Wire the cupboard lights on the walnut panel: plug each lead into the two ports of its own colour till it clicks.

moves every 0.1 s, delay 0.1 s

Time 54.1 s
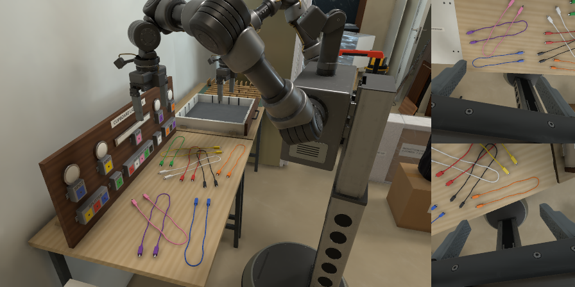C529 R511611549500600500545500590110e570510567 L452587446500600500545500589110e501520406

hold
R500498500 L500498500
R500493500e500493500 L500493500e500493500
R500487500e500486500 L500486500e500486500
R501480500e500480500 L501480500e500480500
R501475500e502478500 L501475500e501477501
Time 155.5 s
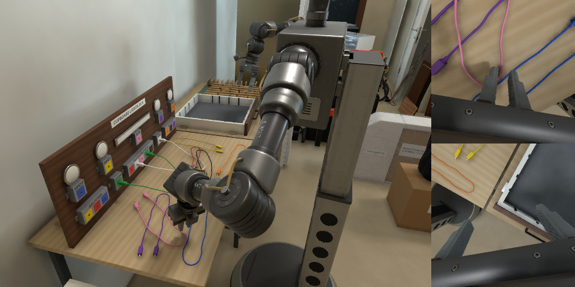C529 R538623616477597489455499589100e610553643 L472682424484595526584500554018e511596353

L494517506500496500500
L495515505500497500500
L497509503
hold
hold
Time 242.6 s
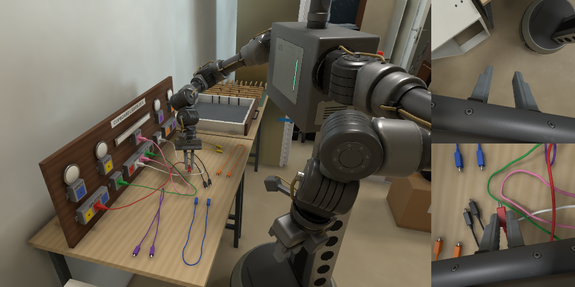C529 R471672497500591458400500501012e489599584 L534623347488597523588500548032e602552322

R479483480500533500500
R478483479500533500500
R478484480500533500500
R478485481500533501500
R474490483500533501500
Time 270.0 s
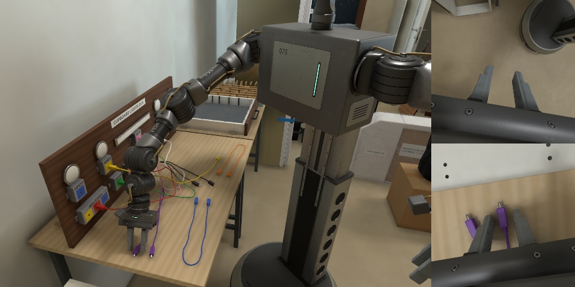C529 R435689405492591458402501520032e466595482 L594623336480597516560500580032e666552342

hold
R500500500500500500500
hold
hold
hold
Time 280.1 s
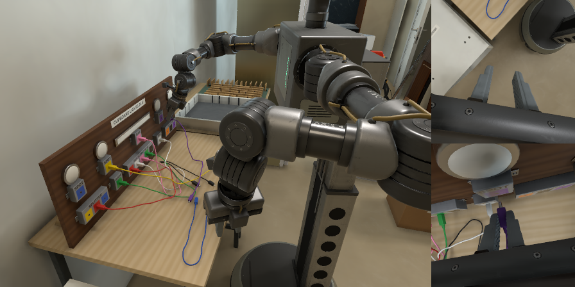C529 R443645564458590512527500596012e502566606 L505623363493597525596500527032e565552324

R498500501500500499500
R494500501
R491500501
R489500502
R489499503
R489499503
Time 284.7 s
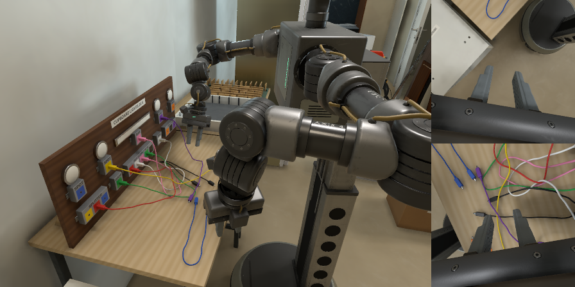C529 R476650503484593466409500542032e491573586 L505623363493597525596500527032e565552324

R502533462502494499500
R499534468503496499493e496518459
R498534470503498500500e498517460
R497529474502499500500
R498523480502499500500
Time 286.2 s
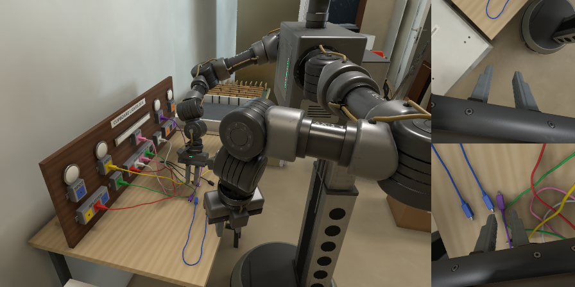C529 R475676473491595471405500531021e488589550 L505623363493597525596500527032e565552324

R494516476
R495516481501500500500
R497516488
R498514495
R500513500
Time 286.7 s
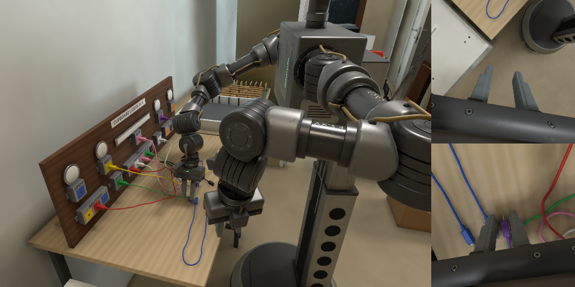C529 R472684462491596473405500532021e491594536 L505623363493597525596500527032e565552324

R501509505
R502504508
R503501509e498498509
R503501509500501500500
R503500509
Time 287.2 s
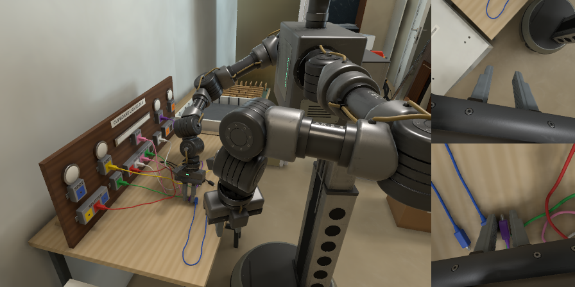C529 R472688464491596473405500532021e492596538 L505623363493597525596500527032e565552324

R503500509
hold
hold
hold
hold
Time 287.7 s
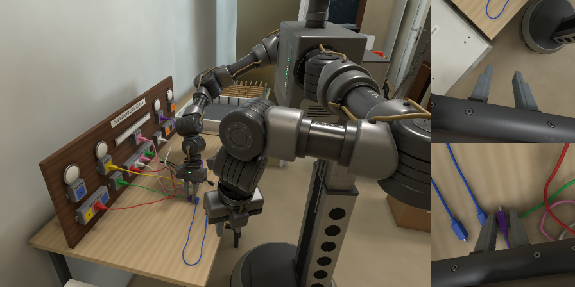C529 R474689468491596473405500533021e492596541 L505623363493597525596500527032e565552324

hold
R500500501500500500479
hold
hold
hold
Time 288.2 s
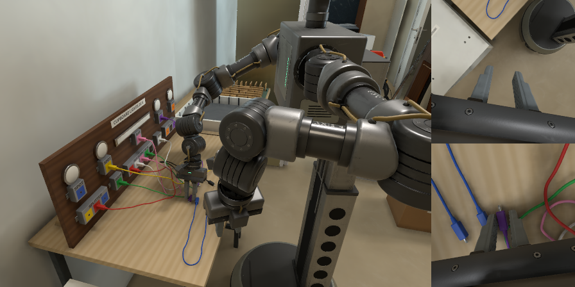C529 R474689468491596473405500532013e492596541 L505623363493597525596500527032e565552324

hold
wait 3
R501494501
R501487503499500501500
R501479506498500501500
R502475508497500501500
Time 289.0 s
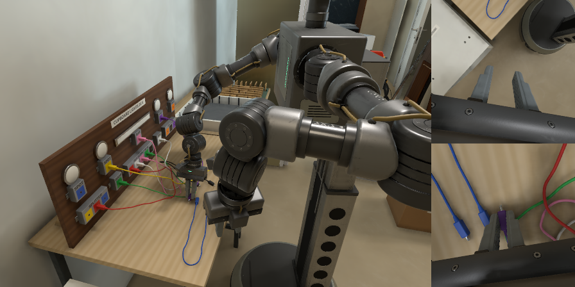C529 R474686468490596473405500533012e491595543 L505623363493597525596500527032e565552324

R503472509497500500500
R503472508498499500500
R502477506498499500500e494486513
R501483504
R501492503499500500500
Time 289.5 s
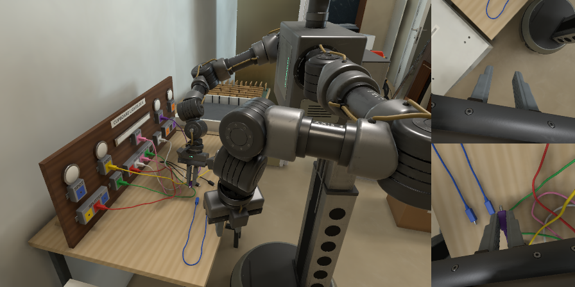C529 R475673472489594468405500532012e488589552 L505623363493597525596500527032e565552324

hold
hold
R500500500
hold
hold
R503496507500501500500
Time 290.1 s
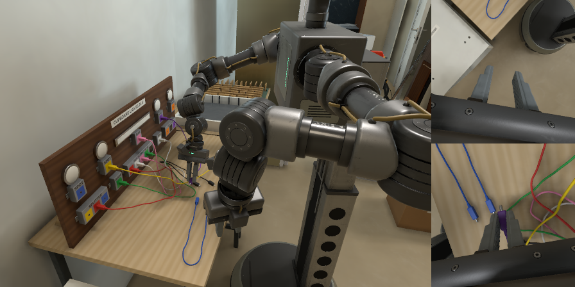C529 R475671472489594468405500532012e488587554 L505623363493597525596500527032e565552324

R506491516499502500500
R510485527499503501500
R513482535499504501500
R515479539498504500500
R515479540498504500500e505486543
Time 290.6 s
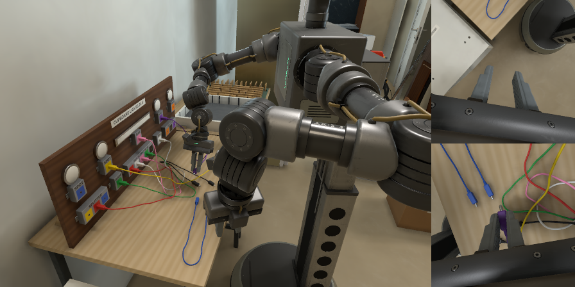C529 R480664484486593467407500537012e488585565 L505623363493597525596500527032e565552324

R515479539498504500500
R515479539499504500500
R515479540499504500500
R515479540499504501500
R516479540498504501500
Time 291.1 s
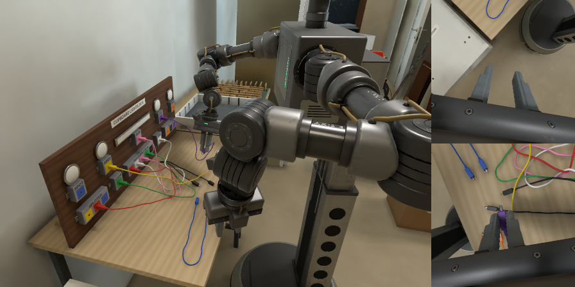C529 R488653504483592465410500543012e493578587 L505623363493597525596500527032e565552324

R515478540498505500500
R514480542499505500500
R512483545499506500500e529482545
R506488550499508501500e539485550
R500494556499510500500e550489553
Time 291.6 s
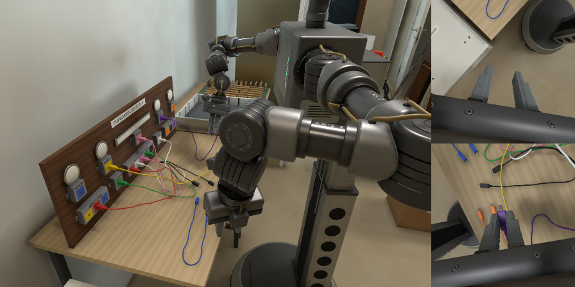C529 R495643526478591464415500552012e505571609 L505623363493597525596500527032e565552324

R495501562500512500500e557493551
R491507564500513500500e560495545
R488508563500514500500
R486508564500514500500
R487508563500515501500
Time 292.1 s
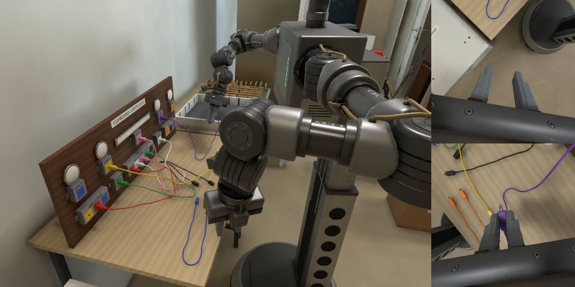C529 R492645558471591470428501570012e534566632 L505623363493597525596500527032e565551324

R486509561500516501500
R482512554500519501500
R477515544500523500500
R471517531501528500500
R467518520501531500500e478510492
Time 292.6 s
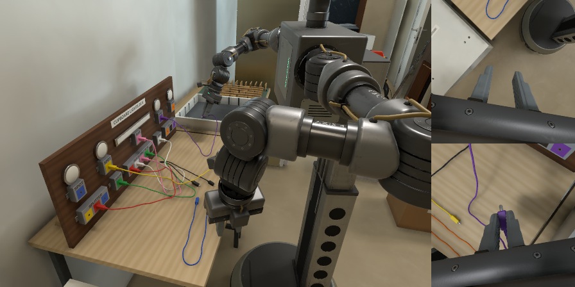C529 R484651586462590481456501590012e552565639 L505623363493597525596500527032e565551324

R466519513500532501500e470510488
R467519511500532501500e467512485
R466519512500531501500
R465519512501528501500
R463520512501521501500
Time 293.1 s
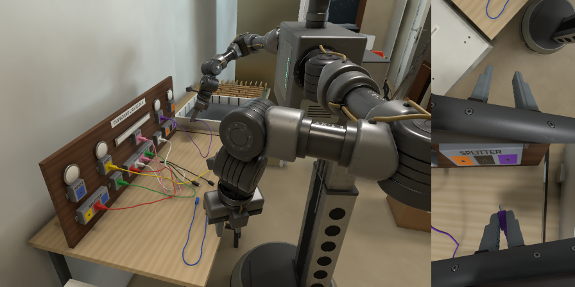C529 R467661594457590504510501600012e538571633 L505623363493597525596500527032e565552324

R463521510500514500500
R470518508500507500500
R478512505
R489505502
R497501501
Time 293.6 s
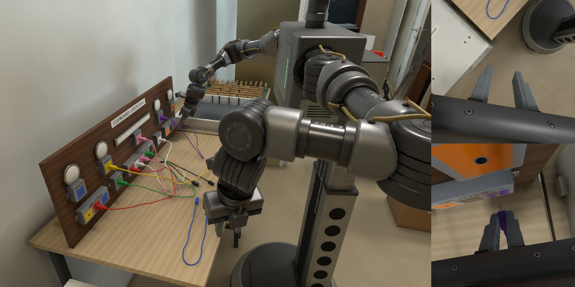C529 R451669598458590512528500596012e526578625 L505623363493597525596500527032e565552324

hold
hold
hold
R497500500
R494500501
R491500502
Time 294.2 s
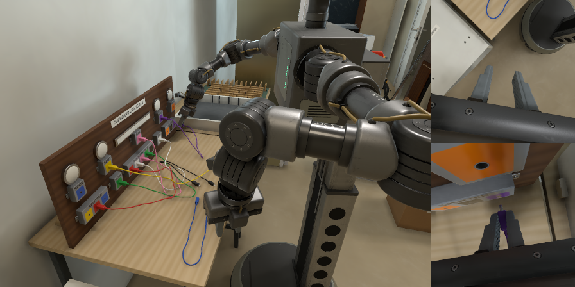C529 R451670598458590512527500596012e525578624 L505623363493597525596500527032e565552324

R490500502501500501500
R489500503
R489499503
R487499504
R485500504e491497494
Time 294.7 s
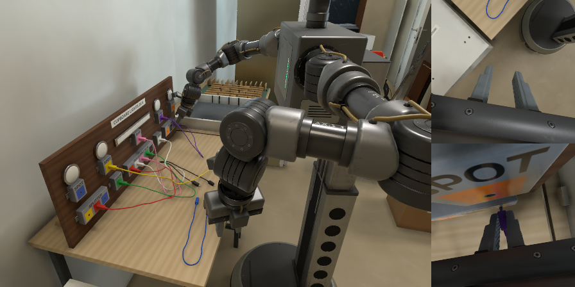C529 R447670600458590512527499596012e523578622 L505623363493597525596500527032e565552324

R487500504500501501500
R489500503
hold
hold
R494500502
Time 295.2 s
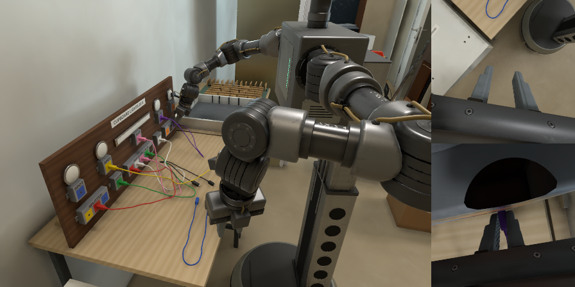C529 R446669600460591512527499596012e520578621 L506623363493597525596500527032e565552324

R497500501
R500500500
R501500500
R501500499
R501500499
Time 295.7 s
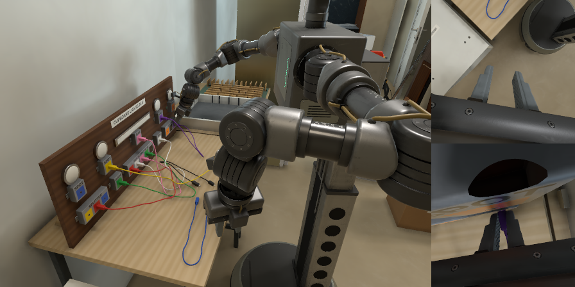C529 R446669600458590513528499596012e521578622 L505623363493597525596500527032e565552324

hold
R502500500 L500500500
hold
R501500499500500500520 L500501504
L500502512500502500500
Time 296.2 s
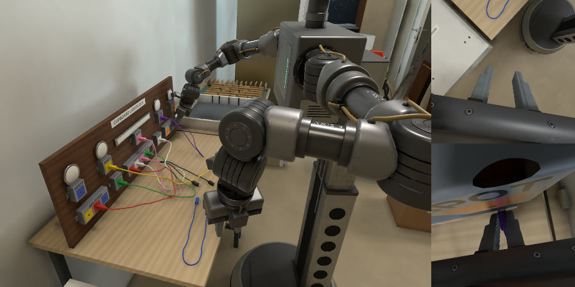C529 R446670600457590513528500596012e522578622 L505623363493597525596500527032e565552324

R505498498500499499500 L498504524501504501500
R511494497500498499500 L496507538501505501500
R519487496499494499500 L494510549501507500500
R528481495499490499500 L493511558502508500500
R533477495500484499500 L492511563503508500500
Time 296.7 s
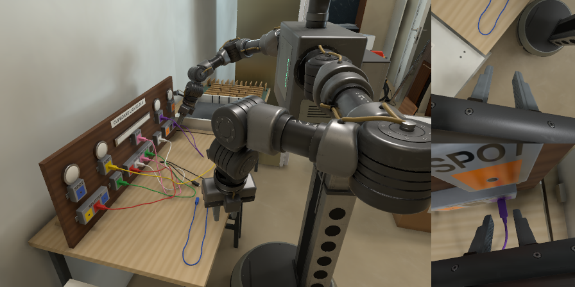C529 R452666598458590510522500598032e525576625 L503627380495596526598500518032e556553324

R535475495500477499500 L493512565502509500500
R534475496500472499500 L493512565502509501500e433511521
R531476498500469499500 L493512564502509501500
R529477499500468500500 L492511564503509500500
R528476499499468500500 L493512565503509500500
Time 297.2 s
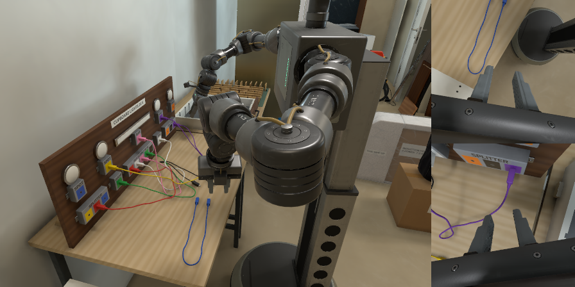C529 R468654596459591492478499598032e541567635 L500633414499595530600500503032e524559334

R528476501500468499500 L492512565502508500500
R527474504501468497500 L493513565502509500500
R526473508502468496500 L492512565502509500500
R524471512503469496500 L493512564502509500500e455515559
R524471514504470496500 L493512563502508500500
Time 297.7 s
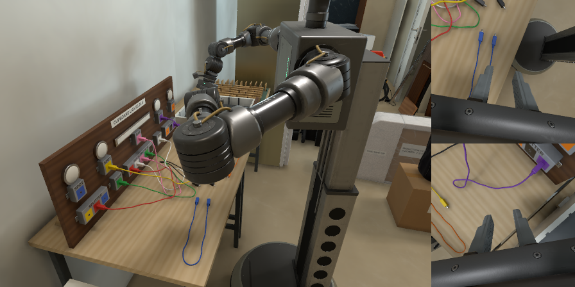C529 R482641597472592473430499571032e555560640 L497640447505594533599499487032e493569361

R525470514505470496500 L492512564503508500500
R523471513505471497500e503486501 L494513563503508500500
R521474512505474497500 L496515559502507500500
R516479510504480498500 L498517554502506500500
R512485507503485498500 L500518550502504500500
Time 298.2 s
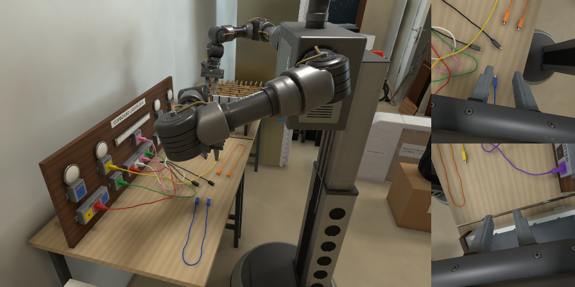C529 R494626604491595472404499529032e558553641 L495647479510593536596499474032e479577392

R507491504502491499500 L502519545501503501500
L503519542501503501500e498512540
L503520541501502500500
L502520540501502500500
L503520541501502500500
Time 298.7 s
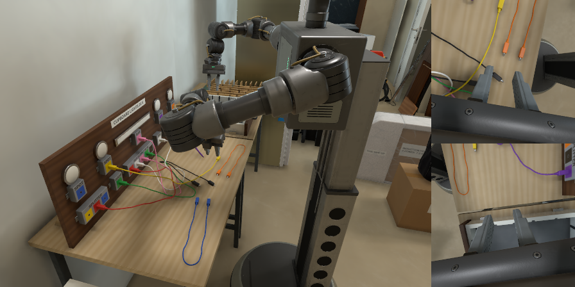C529 R497623605494596473402499519032e558552641 L497657502513592537595500468032e477585415

R500500500 L503520541501502500500
L503520541501502500500
L503520541501502500500
L504519541501502500500
L503519540501502501500
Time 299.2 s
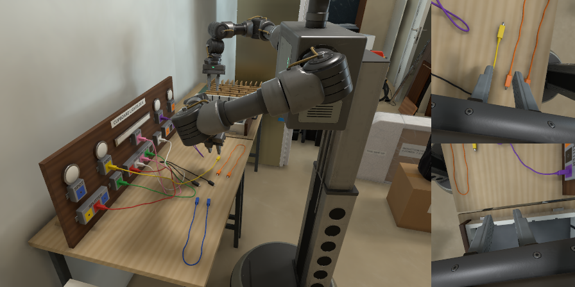C529 R496623605494596473402500519032e558552641 L499668523515592537593499464032e482592436

L502516535501502501500
L502512527
L501508516500501500500
L501504506
hold
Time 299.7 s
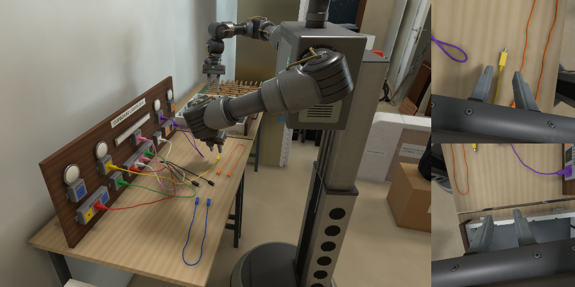C529 R497623606494596473402500519032e558552641 L500674538516592537592500462032e489595452

L500499499
hold
hold
hold
hold
L501500499
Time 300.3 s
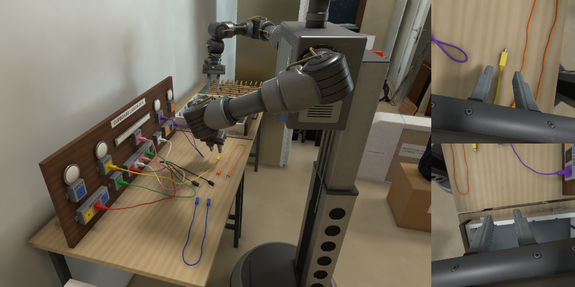C529 R497623605494596473402500519032e558552641 L500674537516592537592500462032e489595452

hold
L501500500
hold
hold
L501505502501500500500
L501511504
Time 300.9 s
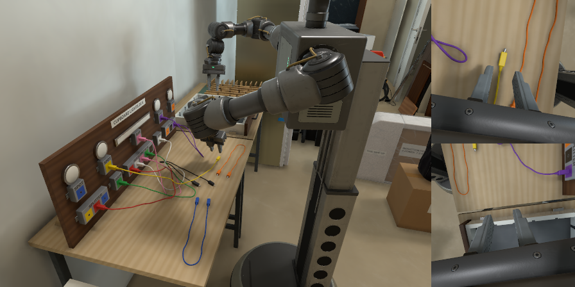C529 R497623605494596473402500519032e558552641 L501674537516592537592500462032e489595452

L502519506501501500500
L503522508501501500500
L504523509
L504520508
L503517506
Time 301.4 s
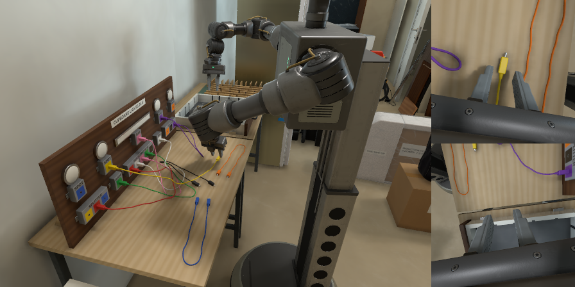C529 R496623605494596473402500519032e558552641 L502683541516591539592500461032e493600456

L502513505
L501507503
hold
L500500500
L500500500501500500468
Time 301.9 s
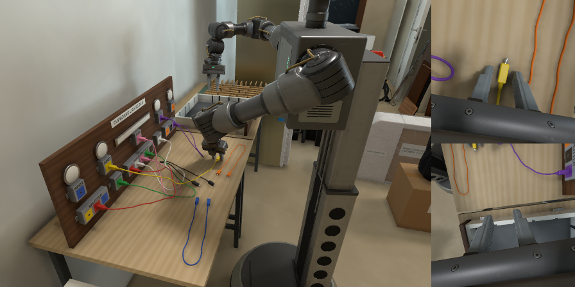C529 R496623605494596473402500519032e558552641 L503689543516591539592500461032e497602459

hold
hold
hold
hold
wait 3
L500491498e493492498
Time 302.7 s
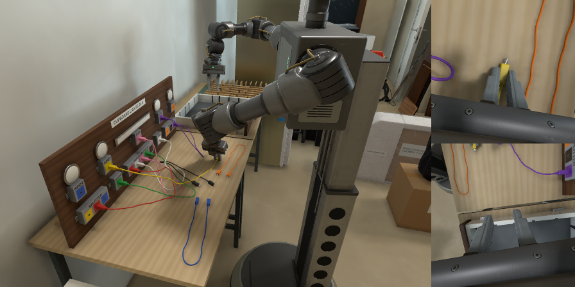C529 R496623605494596473402500519032e558552641 L503689543516591539592501461012e497603459

L499481496e489489494
L497468492e484485488
L497459488500499499500e481482482
L496453479500498499500
L495454469500497499500
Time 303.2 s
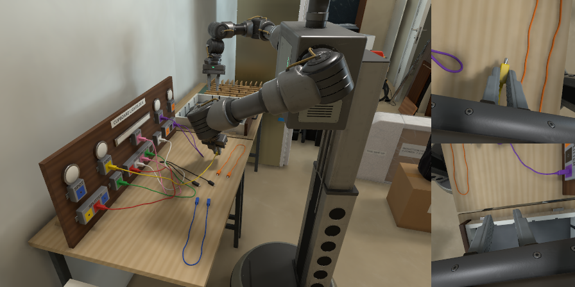C529 R496623605494596473402500519032e558552641 L502677540516591539592501462012e490597454

L494458457500495500500
L495463447500493500500
L495466441500492499500
L495467439500492499500e487482440
L495468439500492499500e490477440
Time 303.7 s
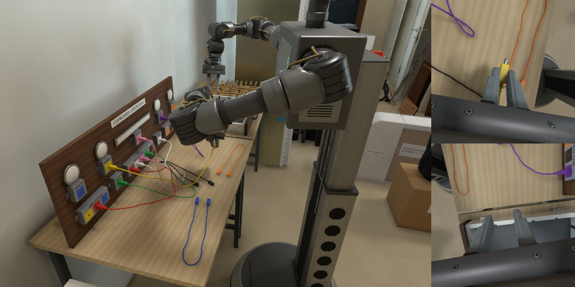C529 R496623605494596473402500519032e558552641 L499656518512590541596501471012e480589430

L495467438499491500500e494476440
L495468439499491499500e500478442
L495468439499492499500e504476440
L494468438500492499500e508466437
L494468438500491500500e512457436
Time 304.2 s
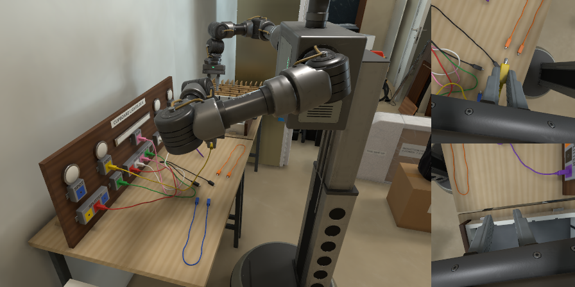C529 R496623605494596473402500519032e558552641 L495640487506590542599500486012e477578399

L490472438500491500500e521464433
L485478438500490499500e530474435
L476490440500489499500
L469500442499488499500
L464507444499487500500
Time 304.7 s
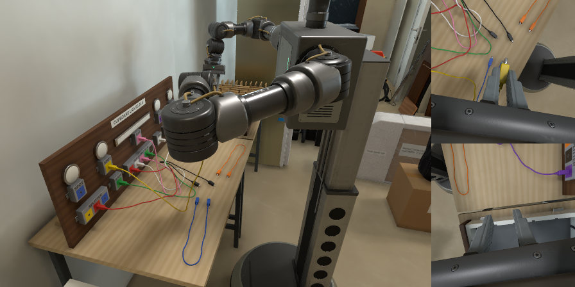C529 R497623605494596473402500519032e558552641 L487627456498590543600500503012e488563366

L462509446500487500500
L461510446500487500500
L462509446500487501500
L462509446499487501500
L461510447499486501500
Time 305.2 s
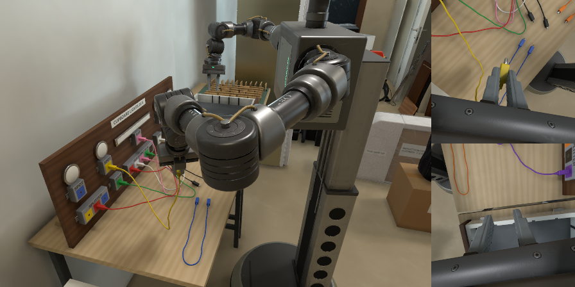C529 R496623605494596473402500519032e558552641 L468632429490590542597500525012e505563347

L460513454500484500500
L458517463500481500500
L456522481500478501500
L457527499500475501500
L458530512500474501500
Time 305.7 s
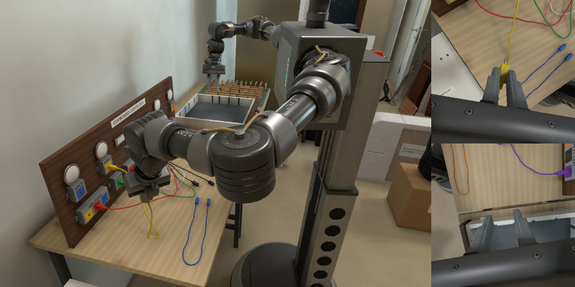C529 R497623605494596473402500519032e558552641 L446639408478590537585500553012e508566345

L459530517500473501500
L460530518500473501500
L460530517500473501500e472521537
L459530517500474501500e472519541
L459529517500477501500e473518544
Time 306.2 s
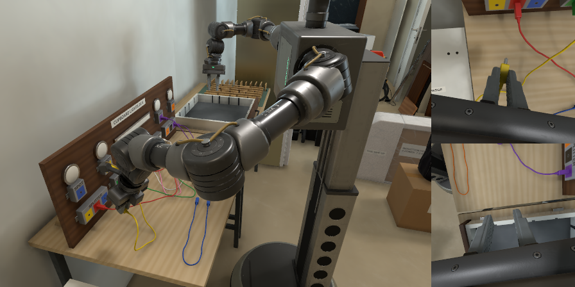C529 R496623605494596473402500519032e558552641 L425655415463590523552500585012e496577360

L460528517500483501500
L462525516500489501500
L469518512
L478512509500498501500
L488506506
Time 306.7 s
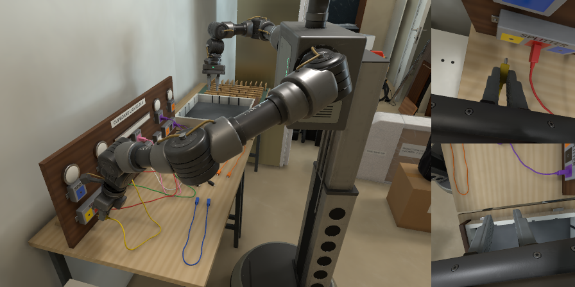C529 R496623605494596473402500519032e558552641 L406668421458590512528500596012e485585382

hold
hold
hold
hold
hold
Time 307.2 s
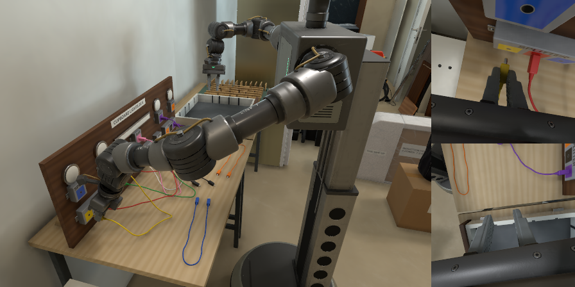C529 R497623605494596473402500519032e558552641 L403670423457590512527500596012e484586386

hold
hold
hold
hold
hold
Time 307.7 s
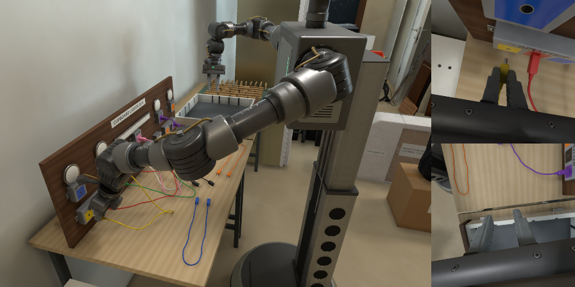C529 R496623605494596473402500519032e558552641 L403670423457590512527500596012e484586386

hold
hold
hold
hold
hold
